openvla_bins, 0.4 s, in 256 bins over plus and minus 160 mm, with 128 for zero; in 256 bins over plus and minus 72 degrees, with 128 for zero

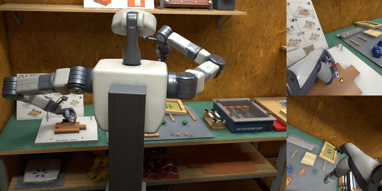R 96 -188 1799, -4 93 36, 4 -36 93, 96, tips 15 -12 123, 21 106 124, 4 106 125, -13 107 122, -28 104 102. L -414 155 1844, 53 80 29, -10 40 -91, 3, tips 17 -33 106, 18 -58 108, 6 -45 65, -10 -42 58, -22 -41 52. Base. Camera 869, 4 -93 -36

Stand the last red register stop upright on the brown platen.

128 128 128 128 128 128 255 128 128 128 128 128 128 128 128 128 128 128 128 128 128 128 125 134 129 128 129 126 2 128 128 128 128 128 128 128 128 128 128 128 128 128 128 128 128 128 128
